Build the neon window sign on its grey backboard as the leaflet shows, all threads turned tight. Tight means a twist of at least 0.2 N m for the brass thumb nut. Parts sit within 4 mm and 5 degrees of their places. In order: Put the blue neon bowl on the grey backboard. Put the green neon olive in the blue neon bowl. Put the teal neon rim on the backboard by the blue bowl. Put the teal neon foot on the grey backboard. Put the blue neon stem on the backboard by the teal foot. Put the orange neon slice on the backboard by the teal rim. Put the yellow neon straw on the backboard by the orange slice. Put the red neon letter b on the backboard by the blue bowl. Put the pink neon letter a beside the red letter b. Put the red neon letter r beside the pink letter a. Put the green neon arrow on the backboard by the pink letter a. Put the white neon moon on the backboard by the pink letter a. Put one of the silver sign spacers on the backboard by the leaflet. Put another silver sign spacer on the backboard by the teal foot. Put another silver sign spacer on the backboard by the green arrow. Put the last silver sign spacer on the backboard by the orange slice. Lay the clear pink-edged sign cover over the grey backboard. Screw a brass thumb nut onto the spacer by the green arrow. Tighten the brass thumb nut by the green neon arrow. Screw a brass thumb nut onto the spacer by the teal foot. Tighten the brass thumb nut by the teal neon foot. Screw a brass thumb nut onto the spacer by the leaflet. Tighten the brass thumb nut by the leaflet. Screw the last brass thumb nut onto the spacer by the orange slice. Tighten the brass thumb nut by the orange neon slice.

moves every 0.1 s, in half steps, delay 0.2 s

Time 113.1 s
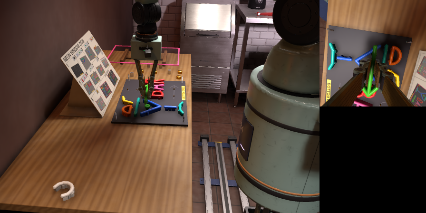C528 R491649554500600500400500505010e503448540

R580500607
R580500607
R576504601
R561522579504502498500
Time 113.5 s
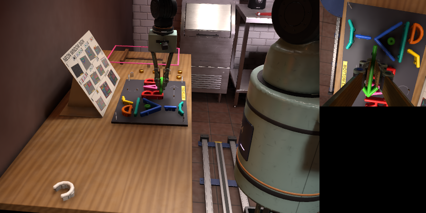C528 R507649576500600498400500505010e521449554

R544542557
R522548530
R506540511
R499526502
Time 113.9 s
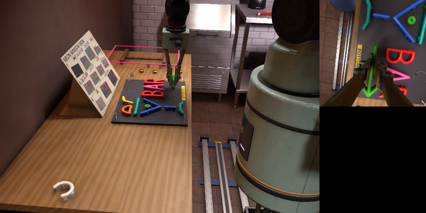C528 R521654593499600498400500506010e534457566

R498516499
hold
hold
R499500502
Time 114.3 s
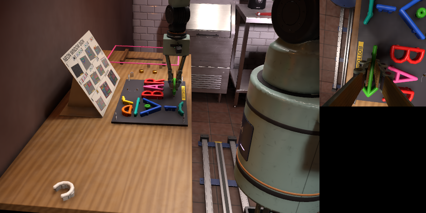C528 R521659594500600500400500506010e533460568

hold
hold
hold
R500508500
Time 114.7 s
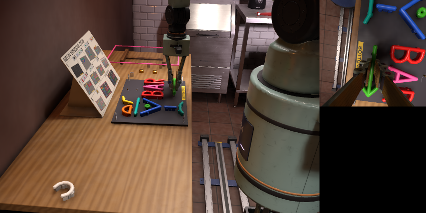C528 R521659594500600500400500506010e533460568

R500516500
R500518500
R501512498
R500510500
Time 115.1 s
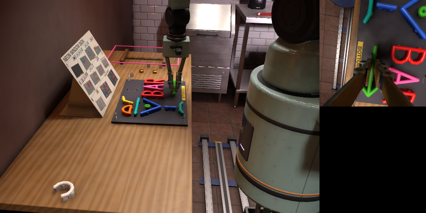C528 R521662594500600500400500506010e532462569

R500512500
R500512500
R500508500
R500506500
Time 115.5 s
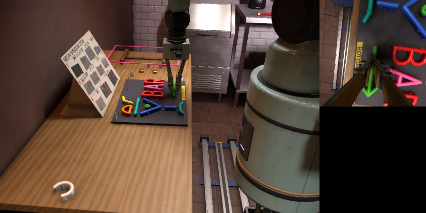C528 R521664594500600500400500506010e532464570

hold
hold
R500506500500500500512
hold
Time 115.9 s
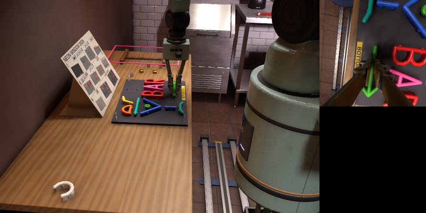C528 R521664594500600500400500506010e532464570

hold
hold
hold
hold
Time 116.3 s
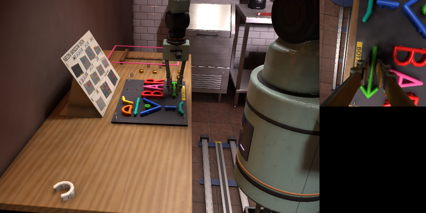C528 R521665594500600500400500506022e532465570

R500492500
R500476500
R497456497
R495436490
R484438467500504500504
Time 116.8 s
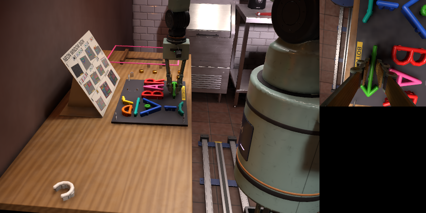C528 R521662594500600500400500506022e532461568

R466456436500508500500
R448482407498512499509
R440494392498514499500
R438498385497516500504
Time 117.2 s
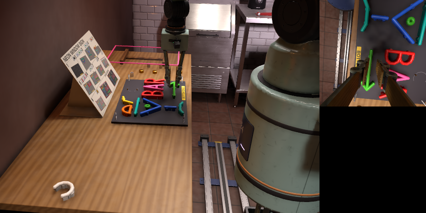C528 R518651587500600501400499509026e530452561

R440502384497516500500
R441504388497514500505
R446502397497512497500
R448500402497512497504
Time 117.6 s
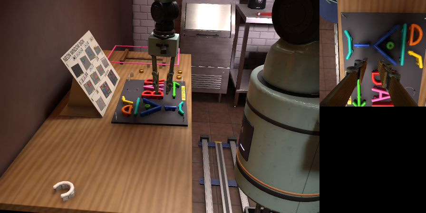C528 R504650563499600501402499520035e514449549

R442498399498514499500
R436498391498516499505
R433498388497516500500
R434500387497514500504
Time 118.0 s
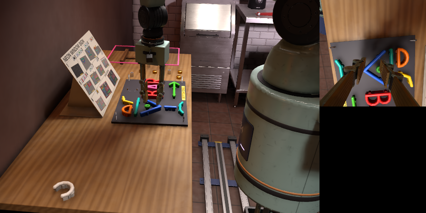C528 R491651538500600502405500531048e492448531

R434498387496514502500
R435500385496516502505
R436500388497518503500
R437502387499518502505
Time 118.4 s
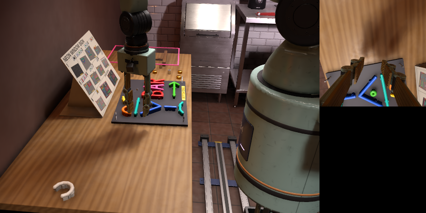C528 R479650517501600501408500539054e480448515

R438500385499518502500
R437500387496516502504
R434500387496518502500
R436500391499518502505
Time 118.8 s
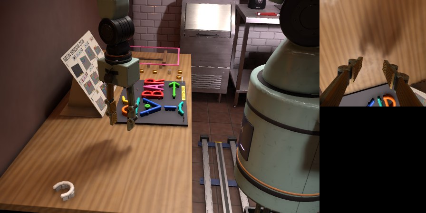C528 R466650492501600502413500549064e466448491

R439500391499518502500
R437500389499518502504
R432498390497518503500
R432496393499514502505
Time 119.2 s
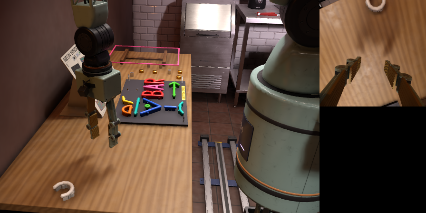C528 R453651468501600501419500559073e457448466

R442494418499510502500
R452492440500508500500
R456492451500506500500
R458492450500506500503
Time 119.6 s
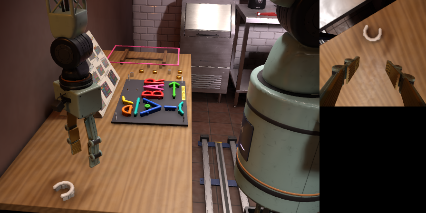C528 R442652445500600500427500568082e453450443

R462508443500508500500
R461526432500508500500
R471538442500506503500
R485542471500504503500
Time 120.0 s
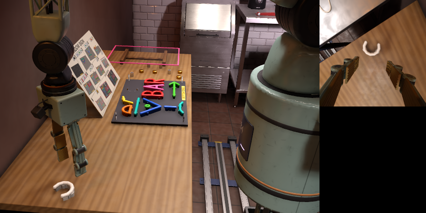C528 R433652433501600500431500572085e452452432

R497532495
R500516500
hold
hold
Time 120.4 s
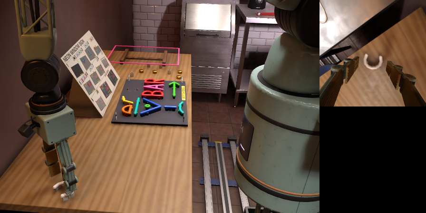C528 R430659428501600501433500574085e448458428

hold
hold
R499512502
R499526502
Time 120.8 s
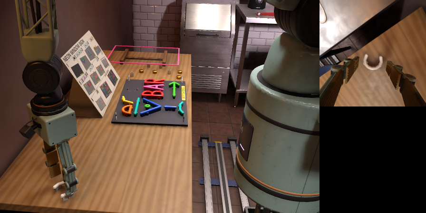C528 R430659428500600501433500574085e448458428

R499534502
R499530502
R500520500
hold
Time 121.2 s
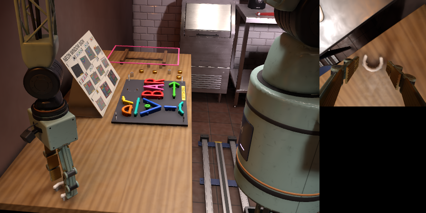C528 R430664428500600500433500574085e446462428

R500498500
R500498500500500500470
hold
R500500500
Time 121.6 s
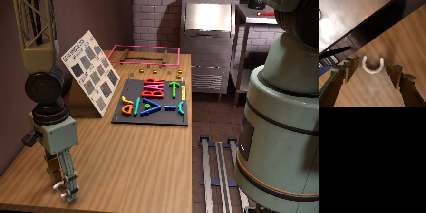C528 R430666428500600500433500574085e445465428

hold
hold
hold
hold
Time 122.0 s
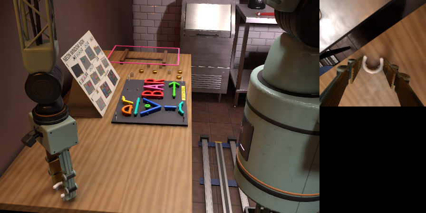C528 R430666428500600500433500574066e445465428

hold
R500484500
R500466500
R502442501
R502430507500502500500
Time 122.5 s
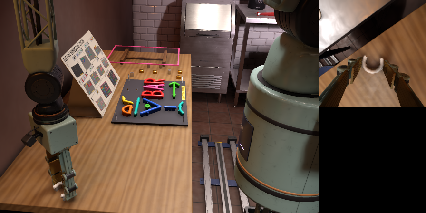C528 R430665428500600500433500574066e445464428

R508432531498512499500
R514448560498522499500
R519474594498534499500
R525492617500544497500
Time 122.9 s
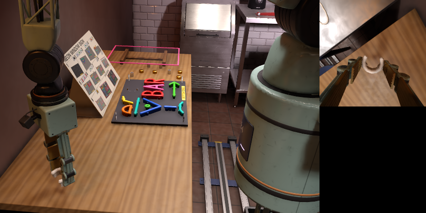C528 R431650432499600500437499578066e454449434

R527500630501550498500
R527500630501550498500
R527500627501548498500
R527500627501548498500
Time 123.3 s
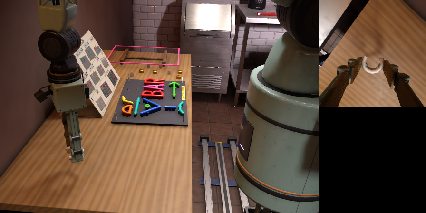C528 R436648453500600499461501592066e456447452

R527500630503548500500
R529500628503548500500
R529502628503548500500
R527502630503548500500
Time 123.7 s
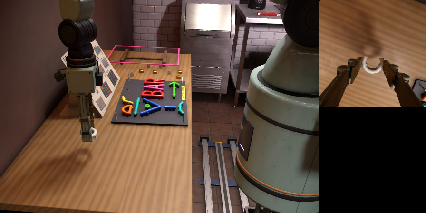C528 R442648484500600499500501600066e462447482

R529500628504548498500
R530500630504550498500
R529500631504550498500
R529500631503548500500
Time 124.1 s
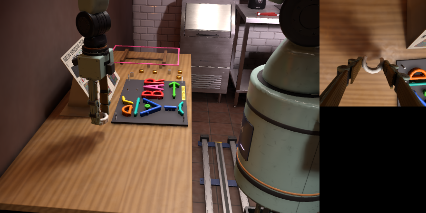C528 R448648511500600499536501593066e471448503

R527500630503548500500
R527502630504548498500
R529502628504548498500
R527500630504548498500
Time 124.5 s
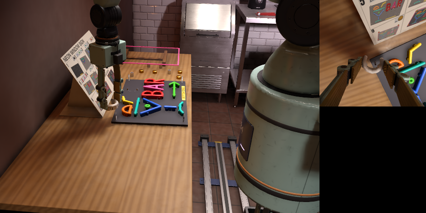C528 R454648535499600498563502578066e480450518

R529500631504550498500
R527500630504550498500
R527502630506548500500
R527500630506548500500
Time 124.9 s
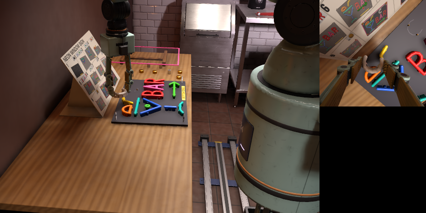C528 R461648566500600498589501546066e493455538

R527500630506548500500
R527506624506546500500
R521522601506538500500
R515540571506528500500
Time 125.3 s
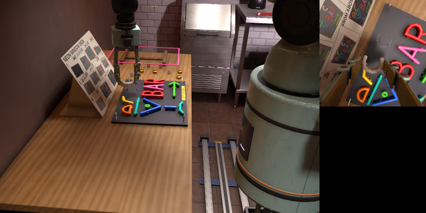C528 R466648590500600498599500516066e501459548

R505548536506514500500
R501544511
R498528499
R500516497
